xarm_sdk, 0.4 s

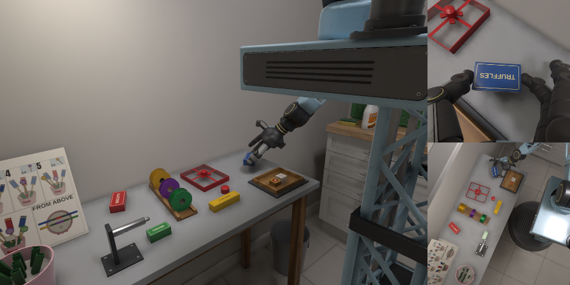R 569 -224 73, 57 37 -74, 55 -84 1, 83, tips 0 -57 176, 30 98 175, 0 50 178, -30 99 175. Camera -184 576 546, 75 -57 -34, -62 -78 -5
arm.set_servo_cartesian([569.2, -224.3, 72.9, 179.2, -42.6, 33.9])
arm.set_gripper_position(462)
arm.move_thumb(0.0, -56.6, 176.2)
arm.move_index(30.3, 98.1, 175.5)
arm.move_middle(0.0, 49.6, 178.0)
arm.move_ring(-30.3, 99.1, 175.0)

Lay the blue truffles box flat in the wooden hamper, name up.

arm.set_servo_cartesian([523.1, -240.5, 86.8, 179.5, -42.6, 50.8])
arm.set_gripper_position(379)
arm.move_thumb(0.0, -47.7, 176.1)
arm.move_index(30.3, 97.8, 175.6)
arm.move_middle(0.0, 37.8, 176.9)
arm.move_ring(-30.3, 98.8, 175.2)
